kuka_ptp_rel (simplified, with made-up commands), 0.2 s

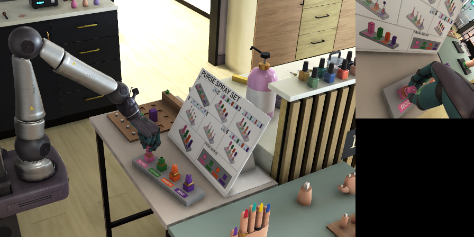R joints -35 8 -39 123 -35 30 67, 452 -66 88, -5 3 -100, 73 -68 -6, 10, tips 13 34 124, 24 59 125, 6 58 125, -10 43 56, -22 41 51. Torso joints 557. Base. Camera -84 -1344 1033, 39 76 -51, 89 -45 1

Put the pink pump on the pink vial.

PTP_REL {A1 -3.83, A2 7.20, A3 -2.93, A4 -6.42, A5 7.48, A6 13.26, A7 15.71}
GRIP(0.0)
SET_thumb({thumb_x 1.2, thumb_y 0.0, thumb_z 0.0})
